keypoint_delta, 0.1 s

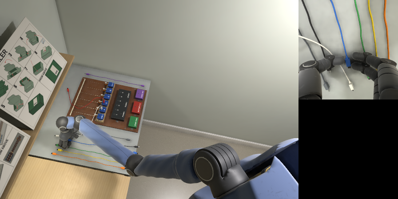R -351 1556 645, 1 100 0, -46 0 -89, 18, tips 0 -21 158, 15 19 160, -15 20 159. Base. Camera 1557, 10 83 55, 99 -12 0

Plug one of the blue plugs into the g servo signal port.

R502500499502500504498500496t500500500i500501501m500500501 B500500500
